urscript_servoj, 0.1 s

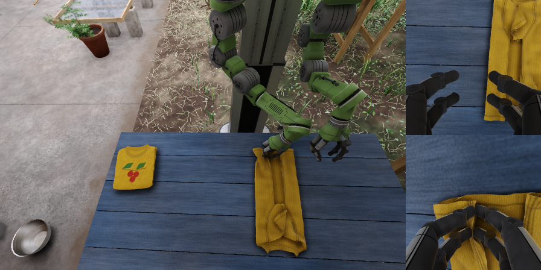R joints -41 -9 67 32 34 -130 0, 406 16 828, -2 -31 -95, 6 95 -31, 0, tips 19 -3 145, 18 7 149, -18 6 148, -18 -9 148. L joints -1 -37 86 71 42 -123 133, 507 196 1001, 37 0 -93, 0 -100 0, 40, tips 19 28 146, 18 -28 147, -18 -28 146, -18 28 146. Torso joints 740. Base. Camera 905 -229 1750, -55 -8 -83, -5 100 -6
servoj([-0.7218, -0.1593, 1.1777, 0.5567, 0.5875, -2.2607, 0.0068]) # right
rq_move(255) # right
set_thumb([0.019, -0.003, 0.145]) # right
set_index([0.018, 0.007, 0.149]) # right
set_middle([-0.018, 0.006, 0.148]) # right
set_ring([-0.018, -0.009, 0.148]) # right
servoj([-0.0097, -0.6415, 1.5057, 1.2449, 0.7347, -2.1410, 2.3170]) # left
rq_move(174) # left
set_thumb([0.019, 0.028, 0.146]) # left
set_index([0.018, -0.028, 0.147]) # left
set_middle([-0.018, -0.028, 0.146]) # left
set_ring([-0.018, 0.028, 0.146]) # left
set_torso([0.740])
set_base([0.000, 0.000, 0.0000])

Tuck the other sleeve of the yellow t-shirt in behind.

servoj([-0.7217, -0.1600, 1.1785, 0.5579, 0.5893, -2.2589, 0.0057]) # right
set_thumb([0.019, 0.018, 0.131]) # right
set_index([0.018, -0.032, 0.121]) # right
set_middle([-0.018, -0.031, 0.121]) # right
set_ring([-0.018, 0.028, 0.122]) # right
rq_move(173) # left
set_thumb([0.019, 0.029, 0.146]) # left
set_index([0.018, -0.029, 0.146]) # left
set_middle([-0.018, -0.029, 0.146]) # left
set_ring([-0.018, 0.029, 0.146]) # left
